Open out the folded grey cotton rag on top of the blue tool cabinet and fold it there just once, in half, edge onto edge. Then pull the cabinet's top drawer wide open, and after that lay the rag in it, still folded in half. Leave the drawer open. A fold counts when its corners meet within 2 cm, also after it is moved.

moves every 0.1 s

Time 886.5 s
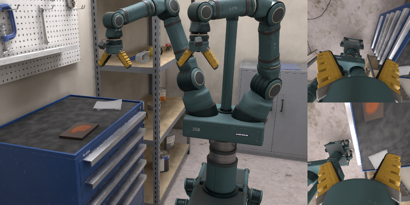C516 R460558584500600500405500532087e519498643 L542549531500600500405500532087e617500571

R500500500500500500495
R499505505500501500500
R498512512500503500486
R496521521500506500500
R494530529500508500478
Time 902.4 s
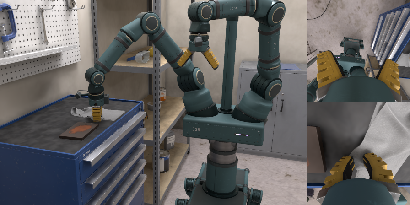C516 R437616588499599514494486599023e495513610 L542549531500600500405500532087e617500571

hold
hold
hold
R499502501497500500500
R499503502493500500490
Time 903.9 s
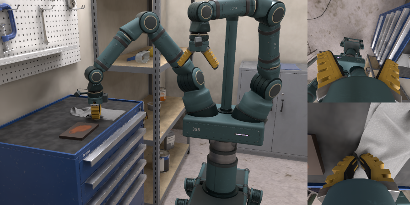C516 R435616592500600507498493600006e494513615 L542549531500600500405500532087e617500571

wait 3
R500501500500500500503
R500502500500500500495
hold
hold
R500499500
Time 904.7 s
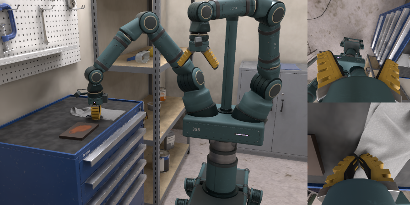C516 R435617592500600507498493600001e494513614 L542549531500600500405500532087e617500571

hold
R500499500
R500499500
R500499500
hold
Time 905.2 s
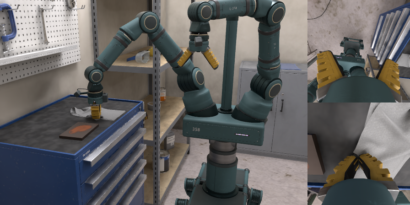C516 R435616592500600507498493600000e494513615 L542549531500600500405500532087e617500571

hold
R499494501500499500500
R499488503500498500500
R499481505500497501500
R499478505500497501500
R499480504500497501500
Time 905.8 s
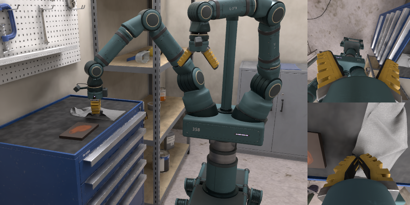C516 R435609593499600507495493600000e497510618 L542549531500600500405500532087e617500571

R499485503
R499493502500499500500
hold
hold
hold
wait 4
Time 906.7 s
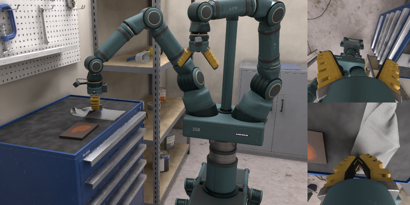C516 R435605594498600507493493599000e498508620 L542549531500600500405500532087e617500571

hold
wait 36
R499492506500498500500
R496484513500497501500
R493475522500495501500
R491471528500494501500
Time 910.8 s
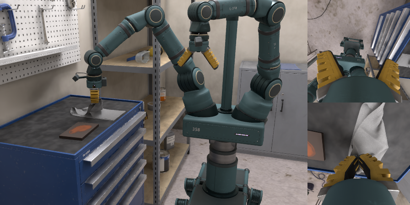C516 R433598601497600507487493599000e500506625 L542549531500600500405500532087e617500571

R490473534500493501500
R489478539500493502500
R488484543500494502500
R487489543500494501500
R486496544500494501500
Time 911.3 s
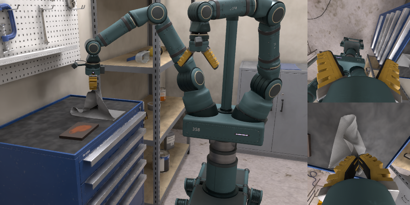C516 R427589619494600506477493597000e504503635 L542549531500600500405500532087e617500571

R486502545500494502500
R487508544500493502500
R487513544500493502500
R488520540500493501500
R489525538500493502500
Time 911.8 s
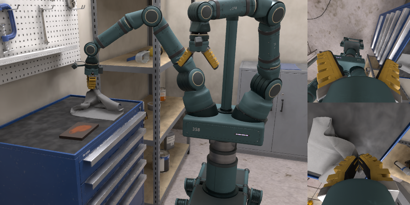C516 R420595644490599504464493593000e500506636 L542549531500600500405500532087e617500571

R490530532500493502500
R492532526500494502500
R495533518500494501500
R497531513500495501500
R498525507500496502500
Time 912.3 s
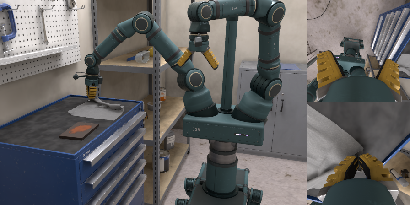C516 R417610654488599503456492589000e490513635 L542549531500600500405500532087e617500571

R499520505500496502500
R499512502
hold
hold
hold
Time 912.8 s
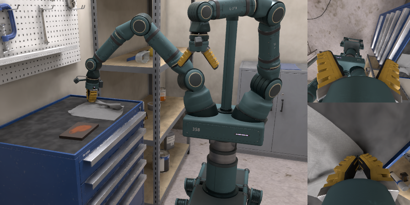C516 R416615656486599502453491588000e487516636 L542549531500600500405500532087e617500571

hold
R500500500500500500522
hold
hold
hold
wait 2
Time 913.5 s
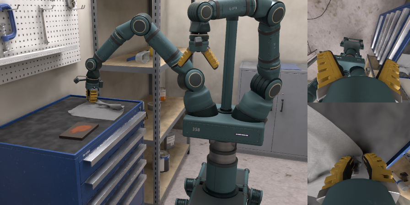C516 R416615656486599502453491588024e488516636 L542549531500600500405500532087e617500571

R500499500
R500493500
R500485499500500499496
R503478493500501498500
R507476487500501496500
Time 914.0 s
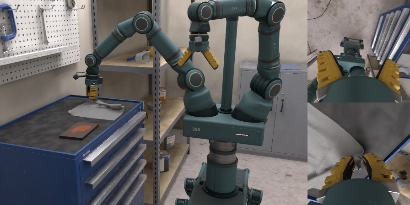C516 R417609654488599502453492588022e490513636 L542549531500600500405500532087e617500571

R512483477499502493494
R515493471498502491493
R513499475499502492500
R508500483499501495500
R504500491
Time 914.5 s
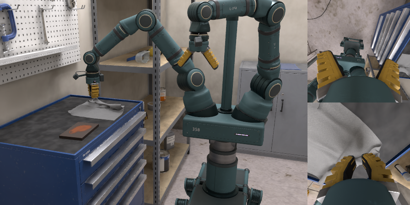C516 R423605643499600501455499589016e494510634 L542549531500600500405500532087e617500571

R502500497
R500500500500500499500
hold
R500500500
R502500500
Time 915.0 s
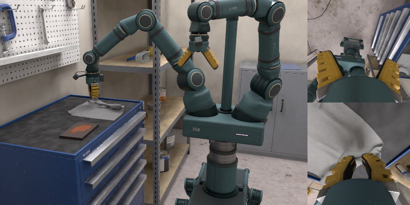C516 R423605642500600500455500589016e493511633 L542549531500600500405500532087e617500571

R510500499500495500500
R520500497500488500508
R534500495500480500500
R544499494500473500516
R550500493500470500500
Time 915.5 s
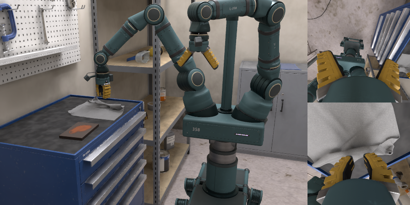C516 R436606640500600500433500574025e503504639 L542549531500600500405500532087e617500571

R548502494500471500508
R537512495500478500500
R521521497500487499500
R509524499500494499500
R502521500
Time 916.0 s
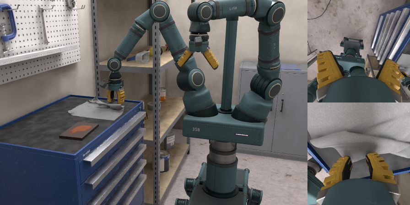C516 R452614638500600500412500547035e509501643 L542549531500600500405500532087e617500571

R500515500
R501510501
R506505505
R513502510
R517502513
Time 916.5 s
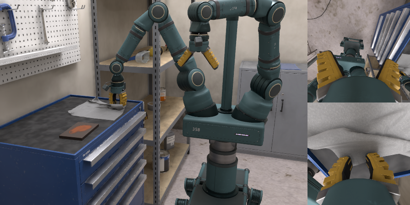C516 R455617640500600500412500548035e508502642 L542549531500600500405500532087e617500571

R519502515
R519502515
R519502515
R517502513
R515502512
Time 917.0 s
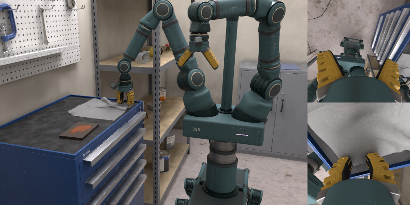C516 R465617648500600500412500548035e514500647 L542549531500600500405500532087e617500571

R510502508
hold
hold
hold
R500492500
R499482499500499500494
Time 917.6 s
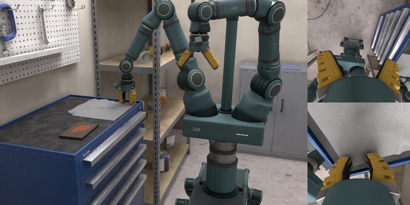C516 R467616649500600500412500548035e517499649 L542549531500600500405500532087e617500571

R489476494500494500496
R478477487500489500492
R465487479500483501500
R458498474500478501487
R454502472500476501500
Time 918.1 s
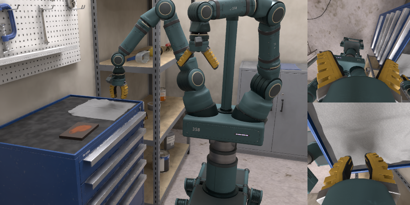C516 R454608642499600500403499526031e514500647 L542549531500600500405500532087e617500571

R452502472500475502487
R453503472500476502500
R454503472500476502483
R453503472500475502500
R454503473500476502494
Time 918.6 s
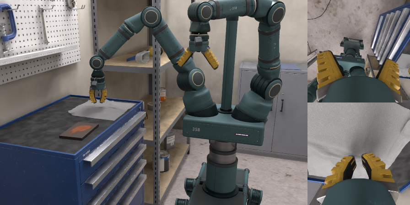C516 R429609627497600500402497481016e497508632 L542549531500600500405500532087e617500571

R457505475499478502500
R462508478499480501500
R476515486500487501500
R490519494
R499516500
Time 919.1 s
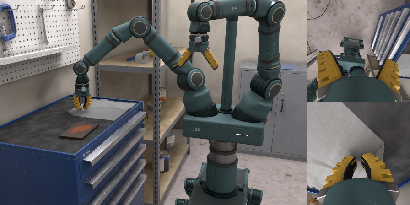C516 R413614617496600498411496455012e485518625 L542549531500600500405500532087e617500571

R500511501500500501509
hold
hold
hold
R500503500500500500510
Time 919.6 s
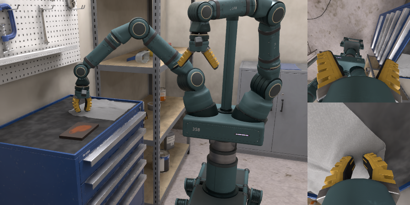C516 R413617617495600498411495454021e484519625 L542549531500600500405500532087e617500571

R497502499500500499500
R495502497501500498510
R492502496501501498500
R492502495501501498510
R491503495
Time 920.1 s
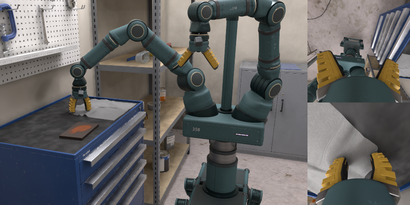C516 R411617616498600499411497455052e482522623 L542549531500600500405500532087e617500571

R491502496500500500510
R491503496
R491502496500500500500
R492503496500500500497
R493502496
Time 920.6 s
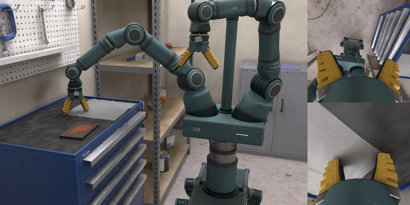C516 R406618614499600500411499455070e479526621 L542549531500600500405500532087e617500571

R495495497500500500500
R499485498500501500492
R508476497500508500500
R517475493500517500496
R526483489500526500500
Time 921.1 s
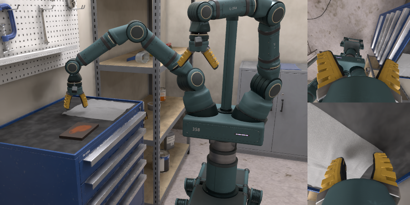C516 R408610612499600500406499465060e483522621 L542549531500600500405500532087e617500571

R531493487500531500493
R534498486500534500500
R535498486500535500493
R534497486500535499500
R534498487500534499492
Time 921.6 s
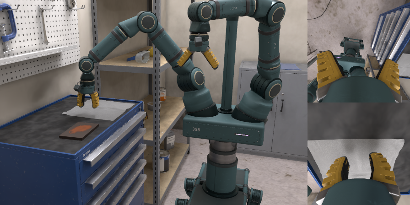C516 R425607604499600500403499524049e494511621 L542549531500600500405500532087e617500571

R534499486500534499500
R534498486500534500493
R534498486500535500500
R534498486499535499494
R532498487499533499500
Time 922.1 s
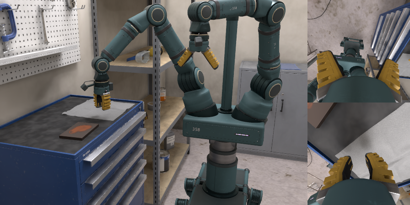C516 R441607598499600501431499572033e503505624 L542549531500600500405500532087e617500571

R531498488500531499496
R524498490500524500500
R516499493500516500500
R508500496500509500500
hold
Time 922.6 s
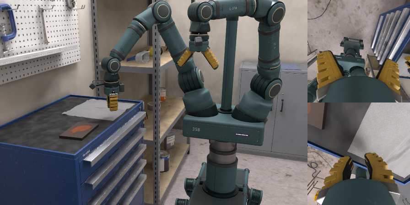C516 R454606593499600500468500595030e508502628 L542549531500600500405500532087e617500571

hold
hold
R499506500
R498513500
R497519500
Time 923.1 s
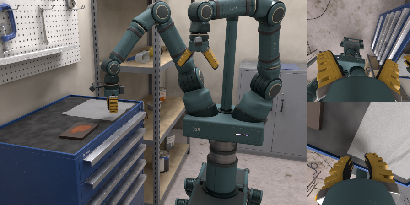C516 R454609593500600500468500595030e507503625 L542549531500600500405500532087e617500571

R497521500
R498518500
R498513500
R499508500
R500506500
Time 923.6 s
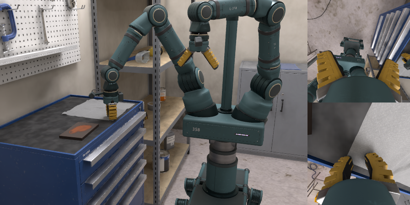C516 R453617593500600500468500595030e503505619 L542549531500600500405500532087e617500571

R500504500
R500503500500500499497
hold
R500503500500500500490
hold
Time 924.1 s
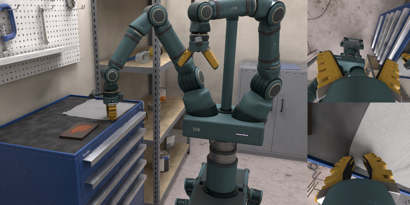C516 R453617592500600500468500595022e503506618 L542549531500600500405500532087e617500571

R501503500501500500490
R500503500501500500490
R500502500500500500494
hold
hold
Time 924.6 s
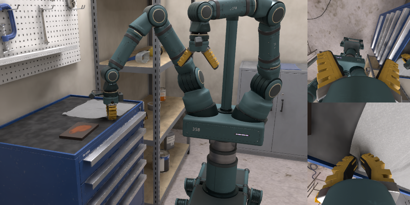C516 R452617592500600500468500595009e503506618 L542549531500600500405500532087e617500571

hold
R501501500500500499495
R501501500500500499495
R500500500
R500499500
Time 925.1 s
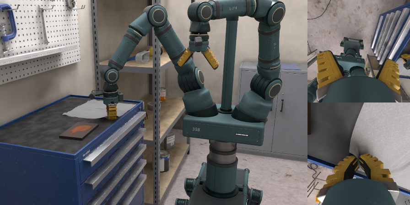C516 R453617593500600500468500595003e503506618 L542549531500600500405500532087e617500571

R500498500
hold
hold
R500499500
hold
hold
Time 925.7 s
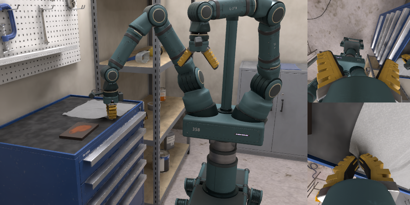C516 R453617593500600500468500595003e503505619 L542549531500600500405500532087e617500571

hold
R500502500500500500505
R500503500500500500495
hold
R500499500
hold
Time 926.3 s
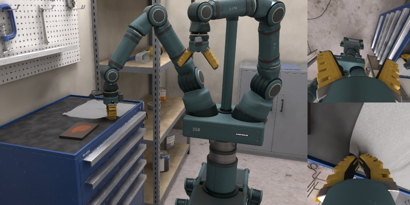C516 R453617593500600500468500595001e503506618 L542549531500600500405500532087e617500571

R500499500
R500499500
R500498500
hold
hold
